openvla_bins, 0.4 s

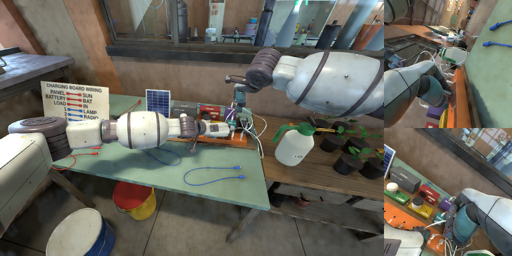R 209 -87 654, 0 75 66, 14 -65 75, 0, tips 24 46 133, 29 63 135, 9 56 79. L 168 30 745, 39 14 91, -91 20 36, 0, tips 14 -49 152, 24 -69 155, 9 -56 78. Base. Camera 577, 0 -75 -66

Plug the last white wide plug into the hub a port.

128 128 128 128 128 128 0 128 128 128 128 128 128 128 128 128 128 119 120 128 128 128 0 128 135 130 127 121 131 128 128 128 128 128 128
